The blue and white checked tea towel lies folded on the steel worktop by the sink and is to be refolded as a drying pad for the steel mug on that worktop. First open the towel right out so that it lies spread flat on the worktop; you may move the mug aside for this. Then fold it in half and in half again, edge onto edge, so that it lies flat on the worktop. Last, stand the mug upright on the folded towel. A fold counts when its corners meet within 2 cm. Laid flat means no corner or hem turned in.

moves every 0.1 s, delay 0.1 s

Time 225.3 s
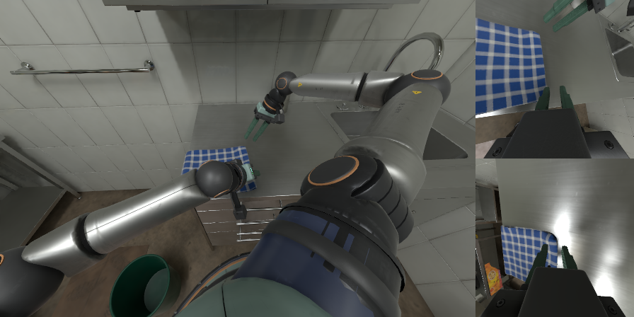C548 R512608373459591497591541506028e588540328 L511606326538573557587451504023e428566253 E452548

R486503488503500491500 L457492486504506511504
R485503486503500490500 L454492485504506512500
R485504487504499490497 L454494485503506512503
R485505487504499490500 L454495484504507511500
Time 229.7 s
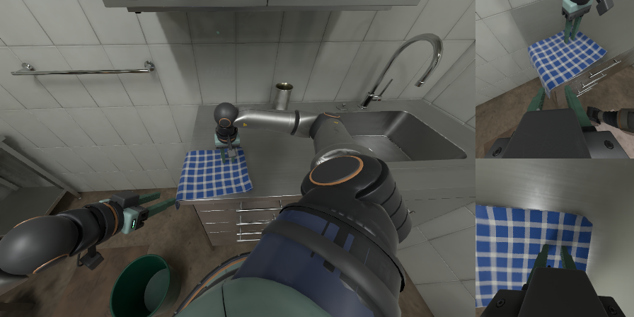C548 R490623357499599514599500512025e562571342 L450603303524572566594501465040e390551210 E452548

R495503499
R497503499
hold
hold
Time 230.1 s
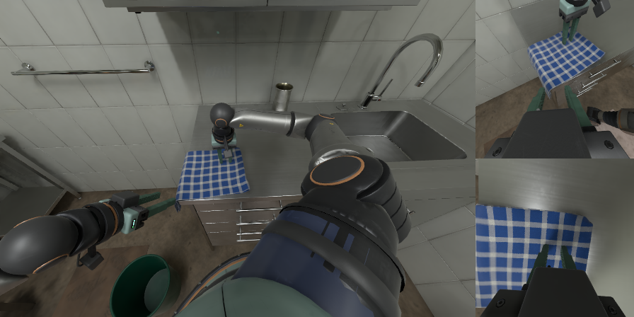C548 R488623356499599514599500512025e559573342 L450603303524572566594501465040e390551210 E452548

hold
hold
hold
hold
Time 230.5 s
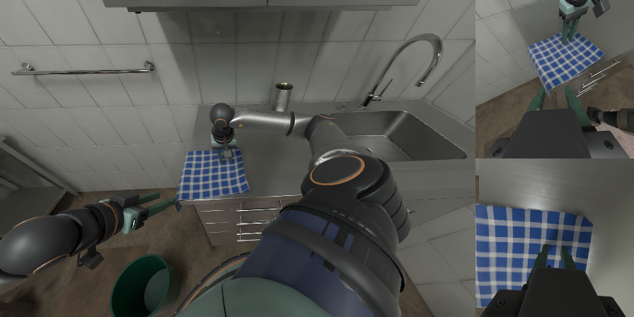C548 R488623356499599514599500512025e559573342 L450603303524572566594501465040e390551210 E452548

hold
hold
hold
hold
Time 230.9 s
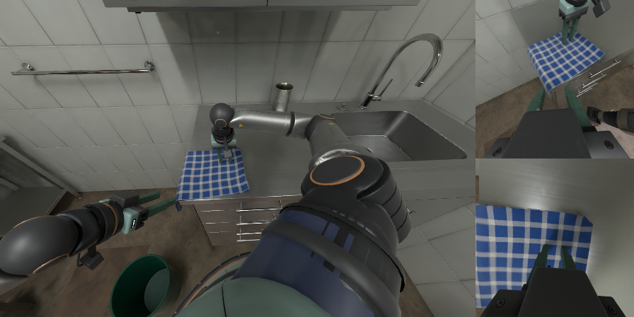C548 R488623356499599514599500512025e559573342 L450603303524572566594501465040e390551210 E452548

hold
L497511500503497499496
L495523499507494498491
L494530498509492497500
